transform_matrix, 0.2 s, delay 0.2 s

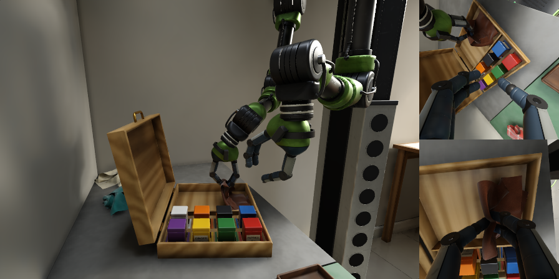R 419 126 81, 0 0 -100, -100 7 0, 0, tips 0 -7 143, 12 7 145, -12 7 145. L 374 359 222, 33 -47 -82, -47 67 -57, 30, tips 0 24 145, 12 -23 146, -12 -23 147. Base. Camera 530 827 399, -8 -97 -22, -100 9 0
right matrix: -0.073 -0.997 0.004 0.419 -0.997 0.073 0.000 0.126 -0.001 -0.004 -1.000 0.081; gripper: 0.000; thumb: 0.000 -0.007 0.143; index: 0.012 0.007 0.145; middle: -0.012 0.007 0.145
left matrix: -0.822 -0.467 0.326 0.374 -0.569 0.673 -0.472 0.359 0.001 -0.573 -0.820 0.222; gripper: 0.030; thumb: 0.000 0.024 0.145; index: 0.012 -0.023 0.146; middle: -0.012 -0.023 0.147
base: 0.000 0.000 0.000

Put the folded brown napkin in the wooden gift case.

right matrix: -0.072 -0.997 -0.005 0.452 -0.997 0.072 0.003 0.122 -0.003 0.005 -1.000 0.074; thumb: 0.000 -0.005 0.142; index: 0.012 0.006 0.144; middle: -0.012 0.005 0.144
left matrix: -0.822 -0.467 0.326 0.374 -0.570 0.673 -0.471 0.359 0.001 -0.573 -0.820 0.222; middle: -0.012 -0.022 0.147
